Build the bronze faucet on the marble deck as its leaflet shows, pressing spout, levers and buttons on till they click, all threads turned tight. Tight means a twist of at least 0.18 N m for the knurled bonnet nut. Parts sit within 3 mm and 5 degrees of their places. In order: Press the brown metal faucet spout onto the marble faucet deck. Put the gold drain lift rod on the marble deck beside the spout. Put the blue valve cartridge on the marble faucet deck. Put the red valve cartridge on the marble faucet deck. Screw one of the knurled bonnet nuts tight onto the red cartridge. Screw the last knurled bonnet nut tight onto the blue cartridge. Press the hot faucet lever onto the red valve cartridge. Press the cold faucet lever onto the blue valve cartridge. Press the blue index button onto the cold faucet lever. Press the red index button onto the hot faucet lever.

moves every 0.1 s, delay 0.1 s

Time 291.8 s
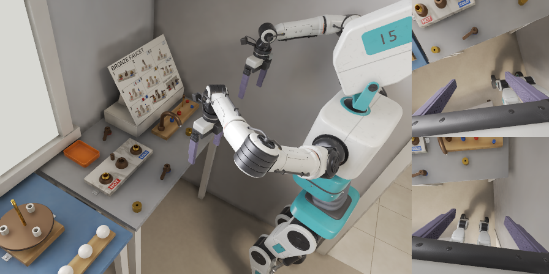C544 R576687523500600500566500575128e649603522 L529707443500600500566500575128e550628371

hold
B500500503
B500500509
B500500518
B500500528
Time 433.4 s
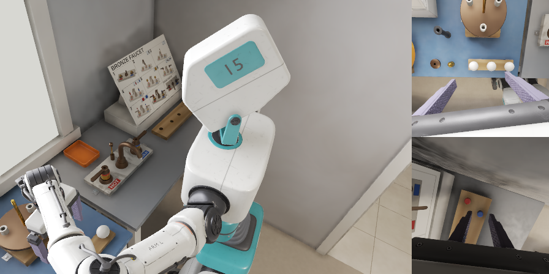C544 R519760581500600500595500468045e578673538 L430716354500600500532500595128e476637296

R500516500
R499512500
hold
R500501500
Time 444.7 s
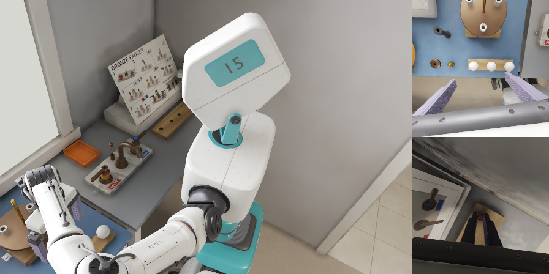C544 R512759591500600501599500486016e567676540 L430716354500600500532500595128e476637296

R477462460
R474466453
R472470450
R471472448
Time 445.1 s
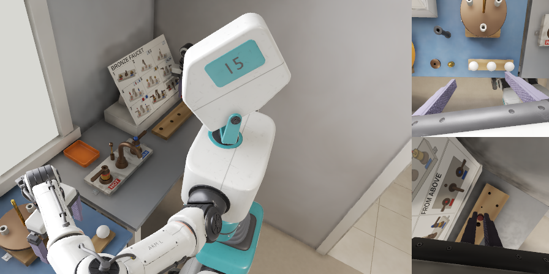C544 R502743573500600501599500486016e570673540 L430716354500600500532500595128e476637296

R470474446
R469476445
R469479445e476497502
R469480445e471497501
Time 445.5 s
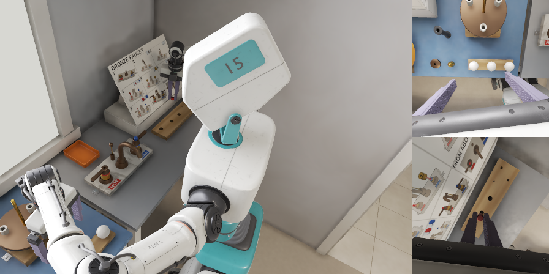C544 R491733552500600501599500486016e565673540 L430716354500600500532500595128e476637296

R469481445e467496500
R468483444
R468485444
R469486444
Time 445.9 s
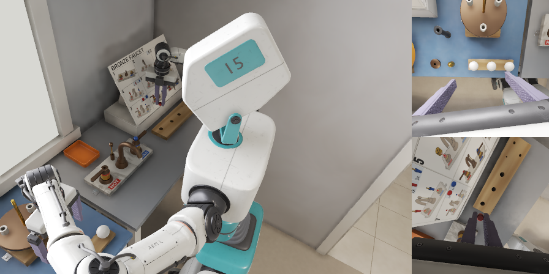C544 R478725528500600500599500486016e551671540 L430716354500600500532500595128e476637296

R468487444
R468489444
R468492443
R468494443e452492475
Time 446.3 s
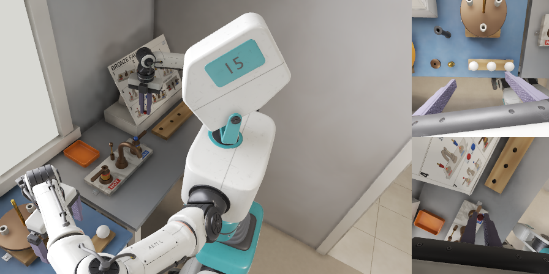C544 R463719500501600500599499486016e525669531 L430716354500600500532500595128e476637296

R468497443
R468500443
R468506443
R468511444
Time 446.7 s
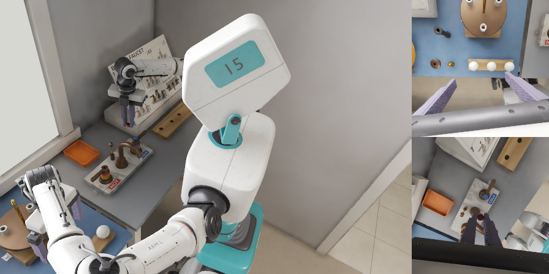C544 R451718478501600500599499486016e510667521 L430716354500600500532500595128e476637296

R470520447
R472529452
R478540462
R484545474
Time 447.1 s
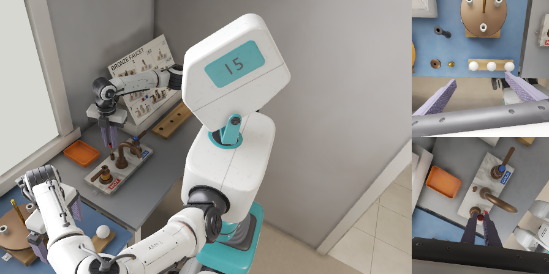C544 R437728452501600500599499486016e492672499 L430716354500600500532500595128e476637296

R491538487
R497526496
R500513500
hold
